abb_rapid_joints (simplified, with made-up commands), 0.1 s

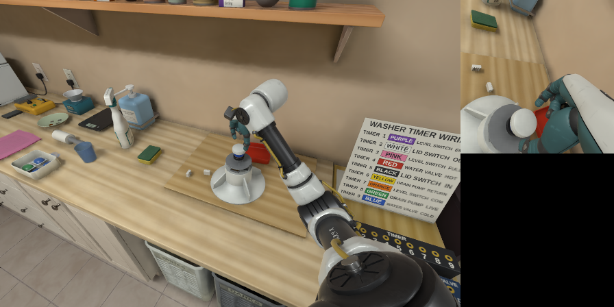R joints 29 39 111 36 -99 17, 504 -401 1119, 0 0 -100, 100 -9 0, 38, tips 15 8 125, 16 78 125, 6 44 74, -10 41 65, -21 39 59. Torso joints 424. Base. Head -35 40. Camera 63 -54 1537, 62 -44 -65, -57 -82 0
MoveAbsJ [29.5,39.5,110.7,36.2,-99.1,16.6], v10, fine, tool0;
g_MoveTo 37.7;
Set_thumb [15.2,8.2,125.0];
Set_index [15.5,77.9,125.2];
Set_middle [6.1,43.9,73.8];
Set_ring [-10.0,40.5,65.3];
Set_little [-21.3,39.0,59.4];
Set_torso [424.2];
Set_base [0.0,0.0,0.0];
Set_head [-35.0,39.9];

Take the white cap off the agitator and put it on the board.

MoveAbsJ [29.5,39.5,110.8,36.2,-99.1,16.7], v10, fine, tool0;
g_MoveTo 39.4;
Set_thumb [15.3,9.2,124.8];
Set_index [15.3,81.2,125.4];
Set_middle [6.4,43.3,74.4];
Set_ring [-10.5,40.5,66.3];
Set_little [-21.1,39.5,59.5];
Set_base [0.2,0.2,0.0];
